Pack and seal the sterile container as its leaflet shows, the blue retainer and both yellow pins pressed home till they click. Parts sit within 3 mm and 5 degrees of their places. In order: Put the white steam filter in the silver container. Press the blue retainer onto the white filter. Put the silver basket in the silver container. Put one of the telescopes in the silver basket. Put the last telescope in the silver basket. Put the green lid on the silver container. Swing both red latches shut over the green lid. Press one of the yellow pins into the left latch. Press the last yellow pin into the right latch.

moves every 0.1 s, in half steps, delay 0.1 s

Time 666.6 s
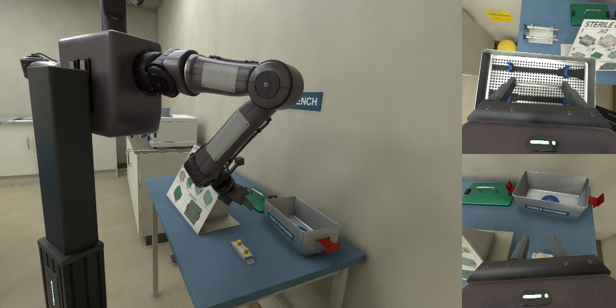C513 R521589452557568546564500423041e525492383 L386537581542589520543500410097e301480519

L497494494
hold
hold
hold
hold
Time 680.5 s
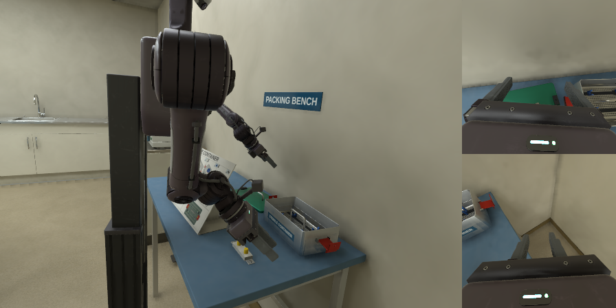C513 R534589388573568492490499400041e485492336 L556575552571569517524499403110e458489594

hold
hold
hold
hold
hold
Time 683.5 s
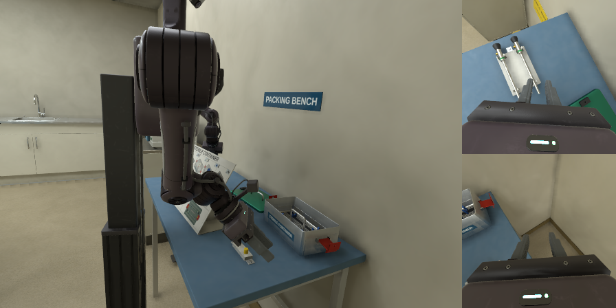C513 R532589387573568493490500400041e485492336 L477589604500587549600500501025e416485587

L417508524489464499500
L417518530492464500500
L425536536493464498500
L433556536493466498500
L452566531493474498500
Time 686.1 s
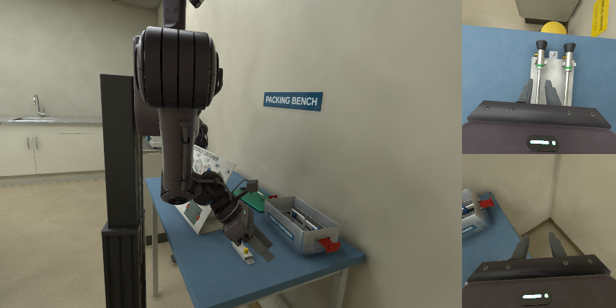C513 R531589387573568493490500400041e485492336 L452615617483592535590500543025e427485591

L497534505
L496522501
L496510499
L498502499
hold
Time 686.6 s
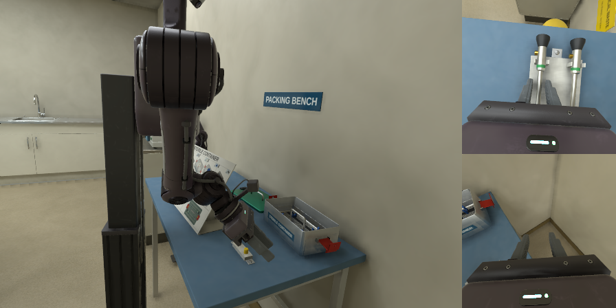C513 R532589387573568493490500400041e485492336 L452622618484592535590500543025e433488593

hold
L500498500500498500475
hold
L498498499500500500500
hold
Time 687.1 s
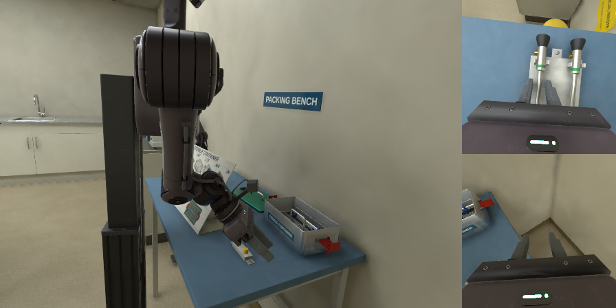C513 R532589387573568493490500400041e485492336 L452622618483592535590500544025e433488593

hold
hold
hold
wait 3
L498490499
L497478497
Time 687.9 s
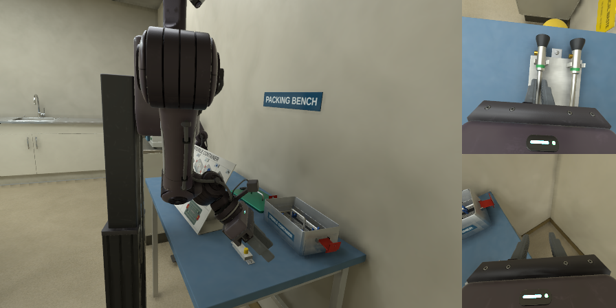C513 R532589387573568493490500400041e485492336 L452622618483592535590500544009e433488593

L497466497500502500500
L499456498500504500500e466478490
L509444496500508500500
L518440491502514499500
L537442482502520499500
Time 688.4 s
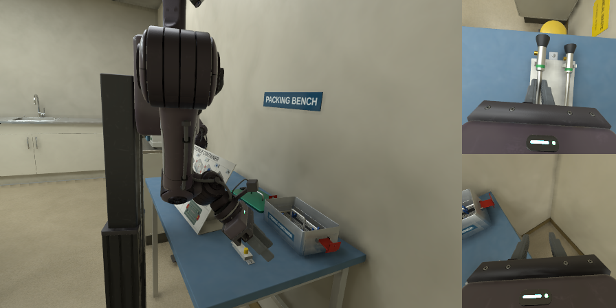C513 R531589387573568493490500400041e485492336 L453611617485592535592500539009e421481589

L553444474500526500500
L571454465500530500500
L586468457501534502500
L595480452501540502500
L598488449500544500500
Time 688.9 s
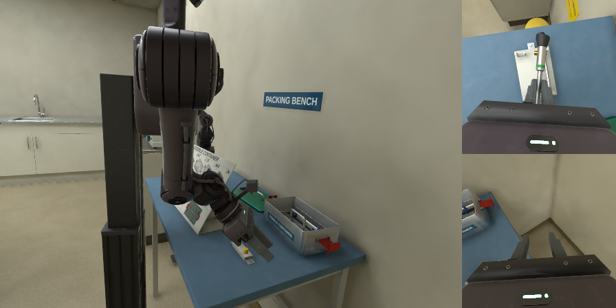C513 R531589387573568493490500400041e485492336 L471599608495592539599501512009e423481590

L595492444500546500500
L591492439500548500500
L590492433500550500500
L586494428500552500500
L582494425500552500500
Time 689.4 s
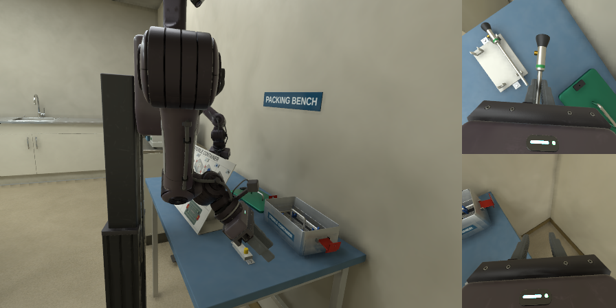C513 R532589387573568493490500400041e485492336 L498597592512592537594501466009e436487593

L579494423500554500500
L575494422499554498500
L570494422501554498500
L568492420502554499500
L565492419500554500500
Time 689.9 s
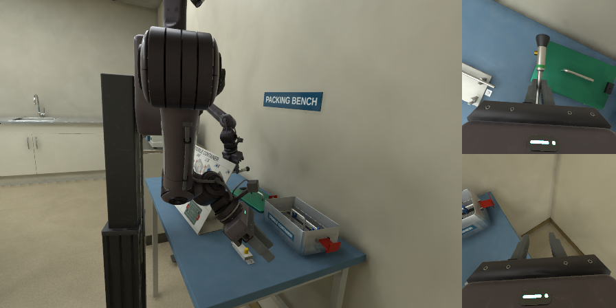C513 R532589387573568493490500400041e485492336 L519596571529592526565502424009e450492594

L563494417500556500500
L561494418500554500500e561512494
L559492416500554500500
L558492414501554498500
L556494413499554498500
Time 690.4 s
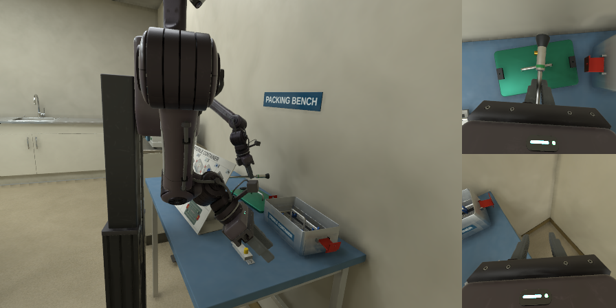C513 R532589387573568493490500400041e485492335 L537595548538592509517502402009e466497592

L558494412500554500500
L557492411500554500500
L557492411499554498500e574504466
L559492410499554498500
L559492408501552498500
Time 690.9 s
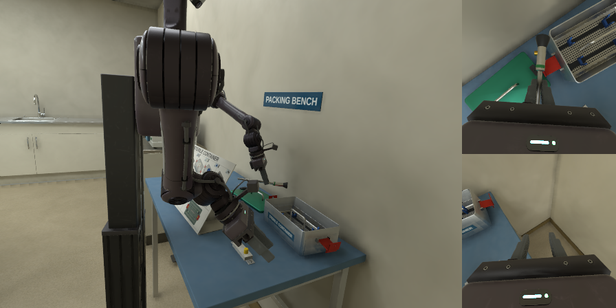C513 R532589386573568493490500400041e485492336 L553594523537592489466503406009e486499583

L558492406502550499500
L559492408500550500500
L557494411499548498500
L557498411499544498500
L555506411499540498500
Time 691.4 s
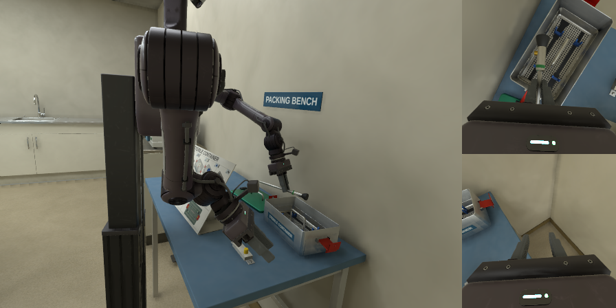C513 R532589386573568493490500400041e485492336 L570593497528592474426504433009e506500565

L554516413499538498500
L549532425499534498500
L540544440499528498500
L525554462499522498500
L511554480499516498500
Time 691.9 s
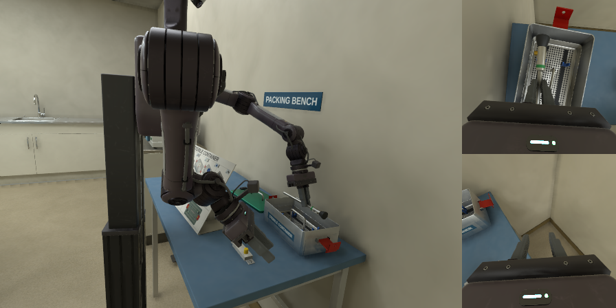C513 R532589386573568493490500400041e485492336 L584601476519592466408504460009e518505541

L501546496500510500500
L499532502
L497516503
hold
hold
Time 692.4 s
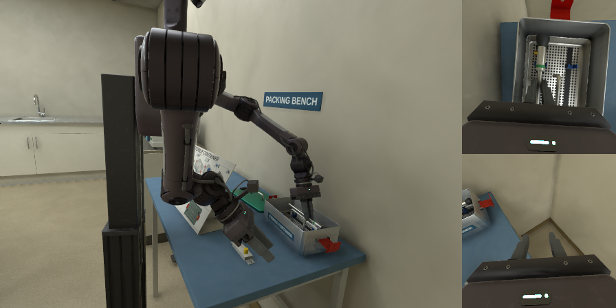C513 R532589386573568493490500400041e485492336 L585611475517592465406504466009e518509535

hold
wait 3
L495496505
hold
hold
hold
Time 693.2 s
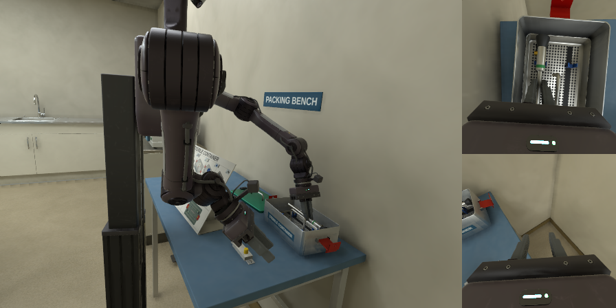C513 R532589386573568493490500400041e485492336 L585611475517592465406504466009e518509536

hold
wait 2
L499500502498500499500
L499504502
L499510502
L498512501
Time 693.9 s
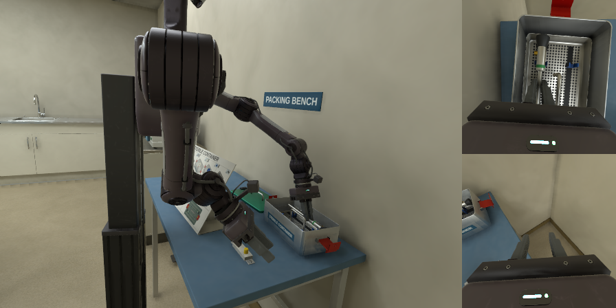C513 R532589386573568493490500400041e485492336 L585612475517592464406504466009e518510536

L498512501
L498512501
L496510501
L497508503
L499506502
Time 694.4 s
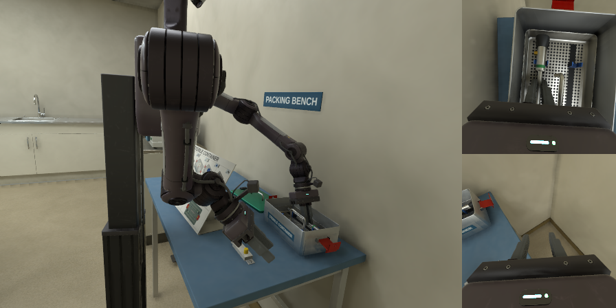C513 R532589386573568493490500400041e485492336 L585616475517592464406504466009e517512533

L501502502
L501500502
hold
hold
L501500502499500498511
hold
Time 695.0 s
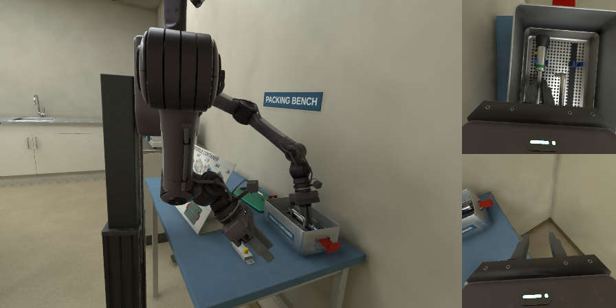C513 R532589386573568493490500400041e485492336 L585617475517592464406504466009e517513532

hold
hold
hold
hold
hold
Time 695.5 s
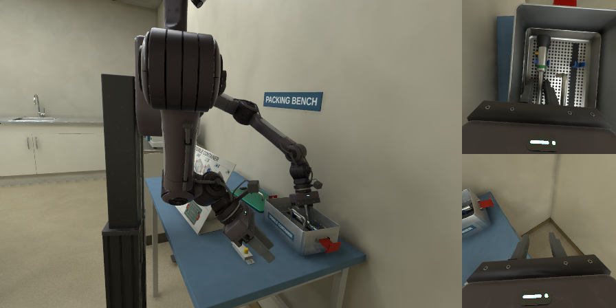C513 R532589386573568493490500400041e485492336 L586617475517592464406504466020e517513532

hold
L496482501500500500505
L496462501
L495436503500496500500
L488422509501490502500
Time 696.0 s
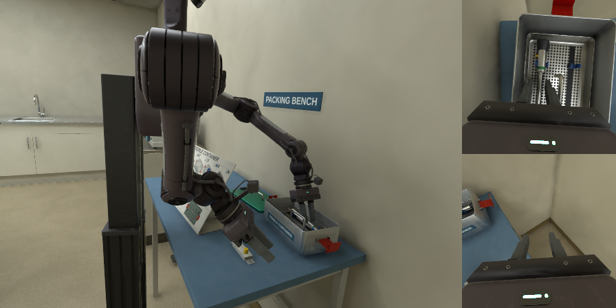C513 R532589386573568493490500400041e485492336 L585609475518592464407504465025e518509537

L478414520501482502500
L468416535501474504500
L457426555503470503500
L446438568503466503500
L437454576502462506500e458474577
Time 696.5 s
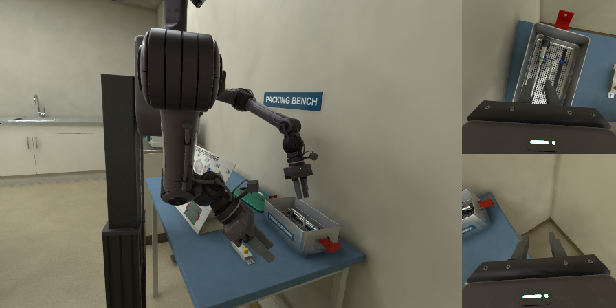C513 R532589386573568493490500400041e485492336 L576588486524593471418503443025e512498558

L435468581502458506500
L434476586502456506500
L432484586502454508500
L430490587502452508500
L430494587502450508500
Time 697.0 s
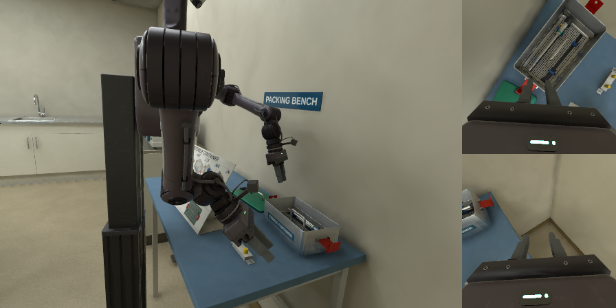C513 R532589386573568493490500400041e485492335 L558582509528595484449501414025e496495577

L432498588500448508500
L432500586498448509500
L431502584498448509500
L433504584500446506500e434488532
L435506581498446507500
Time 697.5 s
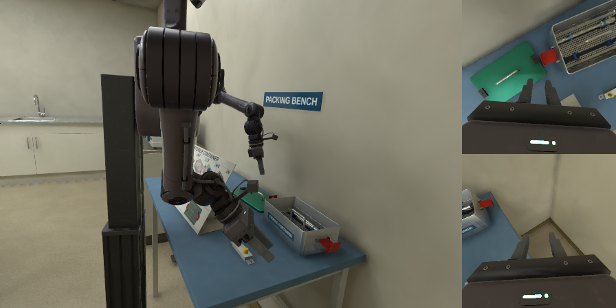C513 R532589386573568493490500400041e485492335 L540582533526597497498498400025e476493589

L436506579496448507500
L435508577496448507500
L434510577498446507500
L435510577497446505500
L435508577495448503500
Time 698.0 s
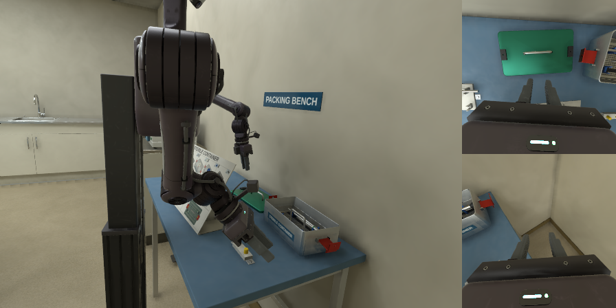C513 R532589387573568493490500400041e485492335 L523585555520598505547495412025e454491594

L435510577493448504500
L435510577493448504500
L434510577493448504500
L434510577494446502500
L432510578494446502500
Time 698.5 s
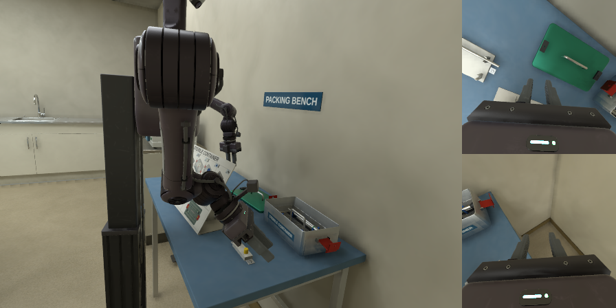C513 R532589387573568493490500400041e485492335 L505588576513599507584492447025e433486593

L430510580494448502500e436484484
L430510580494450500500e439486479
L433510582493452498500e449488480
L431512582494452500500e456488481
L432512580494454500500e462496483
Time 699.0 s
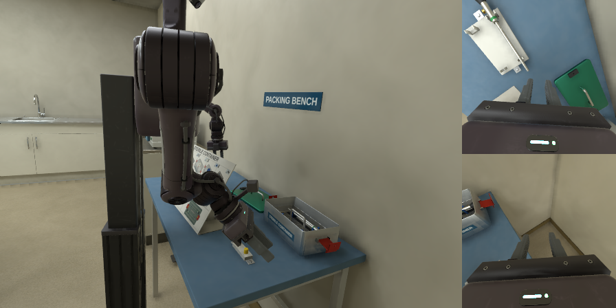C513 R531589387573568493490500400041e485492335 L488590597511599506599490488025e419482588

L434516579495458497500e474496486
L436524579497460497500e488496493
L439538576497464497500e500504500
L448548570497466497500e512510507
L462554553498472499500
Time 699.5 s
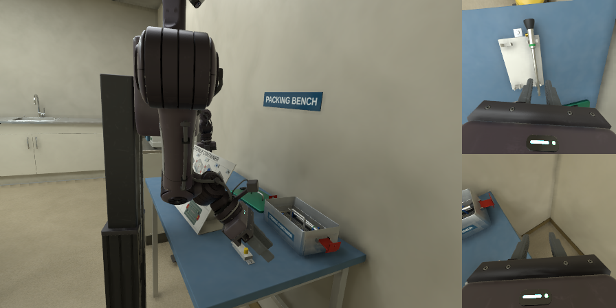C513 R532589387573568493490500400041e485492336 L471598618511599505596488527025e413481586

L477556537499480498500
L491550521499486498500
L498536507500490500500
L500516500
hold
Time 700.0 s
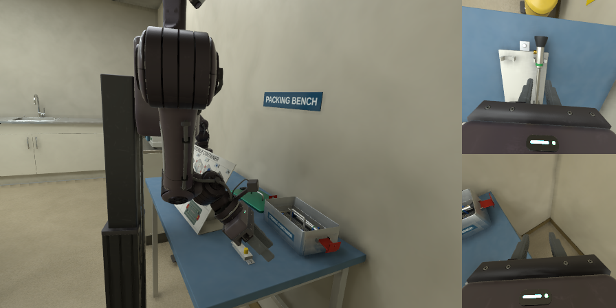C513 R532589387573568493490500400041e485492335 L467612626511599505590488542025e423485590

hold
L497498497
hold
hold
hold
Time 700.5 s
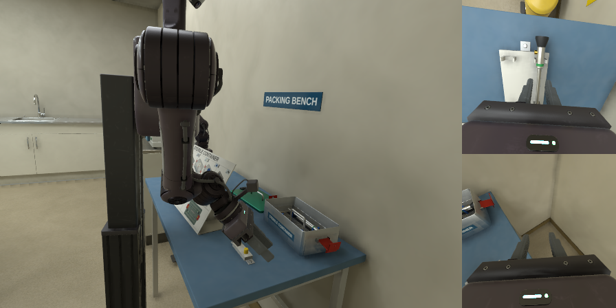C513 R532589387573568493490500400041e485492335 L467612626511599506590488542025e422485590

hold
hold
L498498494
L500498494
hold
hold
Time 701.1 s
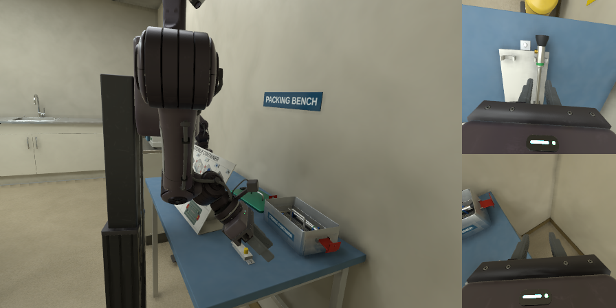C513 R532589387573568493490500400041e485492335 L467612625511599506590488542025e422485590

L501514498499498498500
L501528496
L503538497e541506514
L503540497e547510514
L501534498e538512511
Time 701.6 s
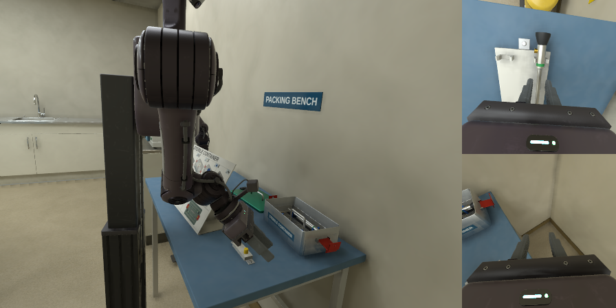C513 R532589387573568493490500400041e485492336 L468618625511599505590487543025e431487592

L501524498
hold
L498500499
hold
hold
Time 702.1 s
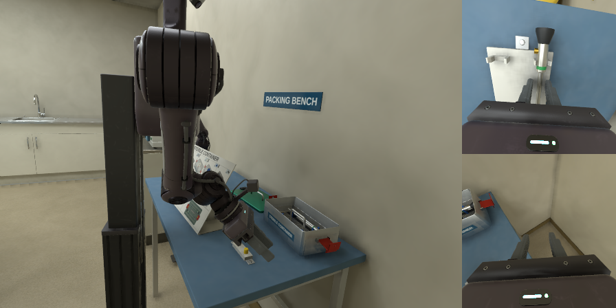C513 R532589387573568493490500400041e485492336 L468623625511599505590487543025e434488593

L499498498500500500475
hold
hold
hold
hold
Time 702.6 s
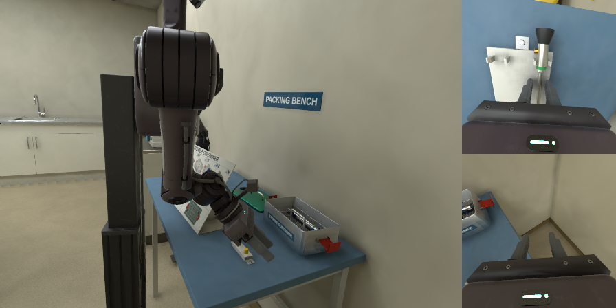C513 R532589387573568493490500400041e485492336 L468623625511599505590488543018e434488593

hold
hold
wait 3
L497490497
L497478497
L498466499
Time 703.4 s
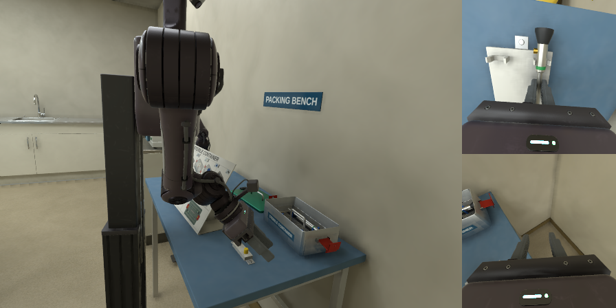C513 R532589387573568493490500400041e485492336 L469622625511599505590487543009e432487593

L499456496
L504446491
L511440480
L524442465
L534446448
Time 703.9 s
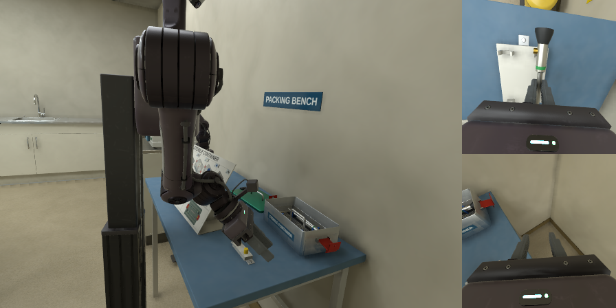C513 R531589387573568493490500400041e485492336 L470609622511599506590487543009e421482589

L542454433
L550464423498502501500
L554474413
L557482409
L559488408500502500500
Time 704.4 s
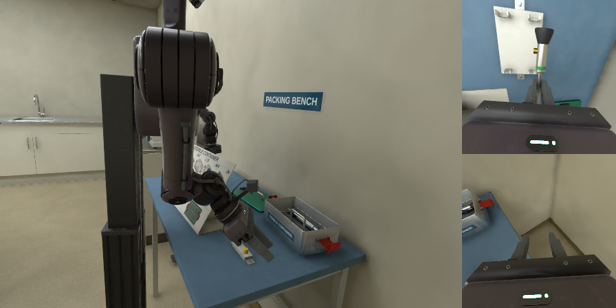C513 R532589387573568493490500400041e485492336 L483599602511599505590488542009e421481589

L559492408
L559494410500502500500
L557494409
L557492409498502501500
L557492409
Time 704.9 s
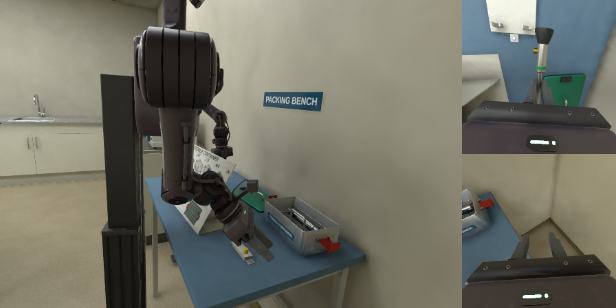C513 R532589387573568493490500400041e485492336 L500597577511599505591488541009e436487593

L559494408500502500500
L559494408e598526503
L559492410500502500500e608522492
L557490411500504500500
L555492409
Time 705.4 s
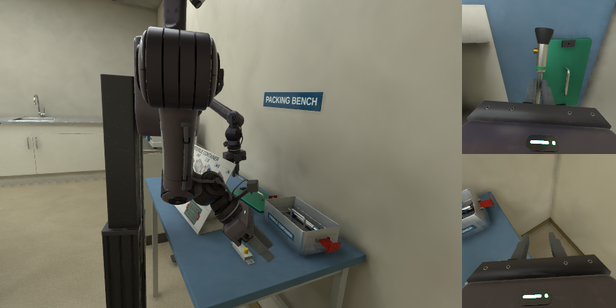C513 R532589387573568493490500400041e485492336 L517596552510599504591489539009e462494593

L557494409500502500500
L557494411
L557492411500502500500
L557492411e598514439
L557492409500502500500e594510432
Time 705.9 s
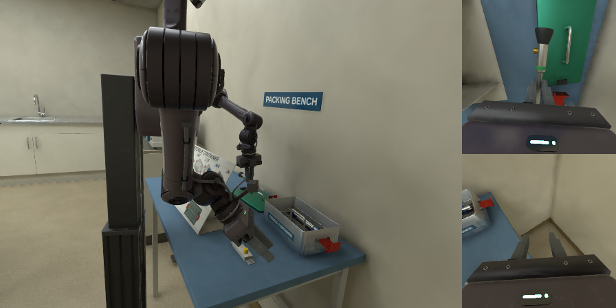C513 R532589386573568493490500400041e485492336 L533594527510599504592489537009e490500580

L557492411500502500500e586506426
L557494409498502501500e582492420
L555496411e573492417
L556498413500502500500e563500411
L558506412e554506407
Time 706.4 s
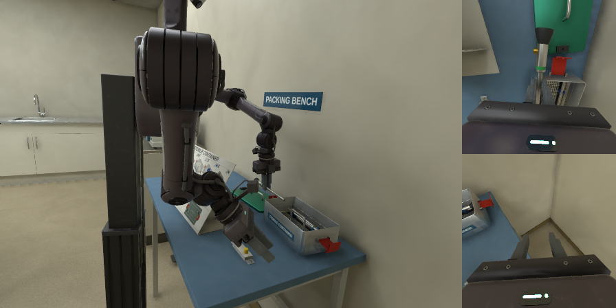C513 R532589386573568493490500400041e485492336 L549593502509600503593490536009e512500558

L554516415499502498500
L547532426
L540544440
L525554462500502500500
L511556480
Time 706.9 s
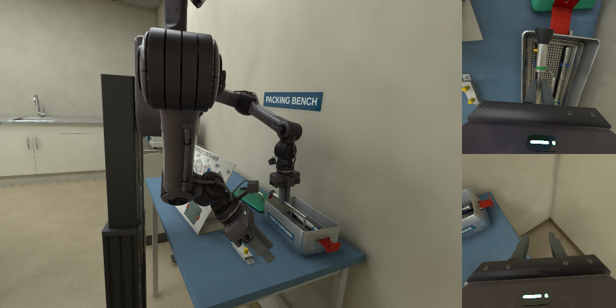C513 R532589386573568493490500400041e485492336 L563602481509600503593490535009e519506535

L502546493
L498532501
L497514503
hold
L497498503
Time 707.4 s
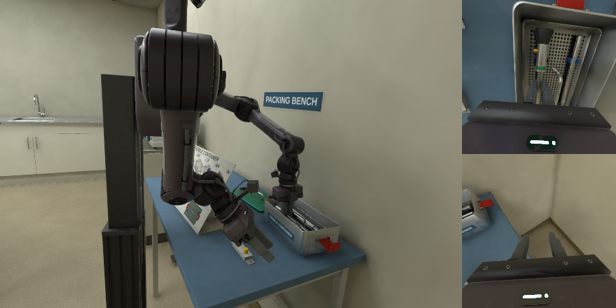C513 R532589386573568493490500400041e485492336 L564611479509600503593490534009e519510531

hold
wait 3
L497498505
L498498507
hold
hold
